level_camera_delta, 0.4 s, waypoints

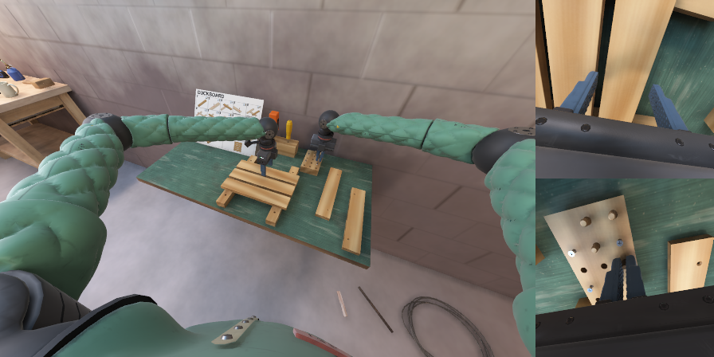R 263 588 711, 0 100 0, 92 0 -39, 6. L -4 575 625, 0 100 0, 39 0 92, 70. Base. Head 11 45. Camera 641, 0 72 70, 100 0 0

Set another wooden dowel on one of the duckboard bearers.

R500497500500500500494 L502450479500524501503 B500500500 E500500
